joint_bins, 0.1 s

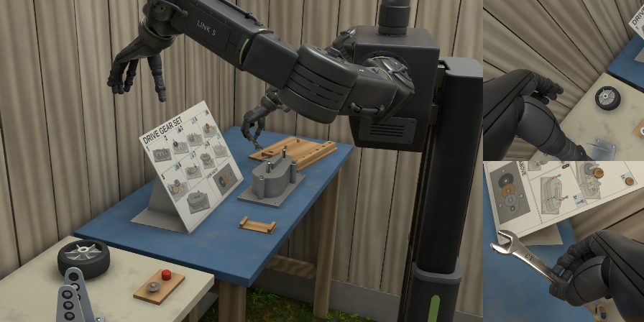R joints 62 81 -101 68 154 -30 -89, 450 -557 126, 9 -8 -99, 87 49 4, 8, tips 13 29 104, 20 50 105, 5 50 105, -9 36 47, -18 35 43. L joints 127 71 -105 101 103 -71 6, 512 318 504, 0 0 -100, -90 43 0, 81, tips 13 10 103, 18 -89 104, 3 -90 105, -11 -90 102, -24 -88 86. Torso joints 872. Base. Camera 134 1310 782, 17 -91 -37, -98 -19 2

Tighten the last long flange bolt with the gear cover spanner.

124 125 129 125 131 128 123 0 128 128 128 128 128 128 128 128 128 128 128 128 128 128 128 128 128 128 128 128 128 128 255 128 128 128 128 128 128 128 128 128 128 128 128 128 128 128 128 128 128 128
